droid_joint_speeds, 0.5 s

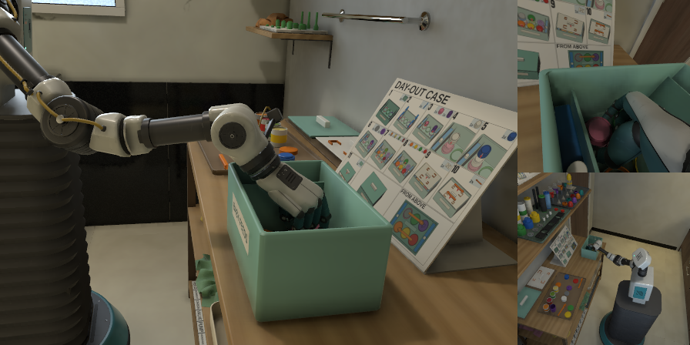R joints 44 35 57 25 -59 33, 626 -554 818, 24 24 -94, 71 -70 0, 29, tips 14 16 124, 15 75 125, 7 45 63, -10 43 56, -22 42 51. Torso joints 274. Base. Camera 345 -1249 1186, 25 91 -34, 97 -25 4

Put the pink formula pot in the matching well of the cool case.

[0.00, 0.00, 0.00, 0.00, 0.00, 0.00, 0.59, -0.002, -0.032, 0.002, -0.002, 0.035, 0.002, 0.000, -0.002, 0.012, 0.002, -0.007, 0.008, 0.001, -0.005, 0.005, 0.000, 0.000, 0.000, 0.000]
